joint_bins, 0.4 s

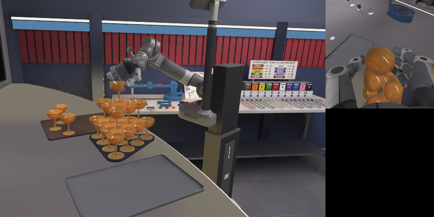R joints -28 66 111 102 103 -71 -26, 49 699 332, -14 80 -58, 99 17 0, 78, tips 0 -51 176, 30 42 178, 0 50 178, -30 42 178. Torso joints 778. Base. Camera -957 1402 575, 68 -67 -29, -69 -72 3

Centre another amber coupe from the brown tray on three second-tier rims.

127 130 125 129 124 131 129 106 128 127 128 128 129 128 128 128 129 128 129 128 128 128 128 128
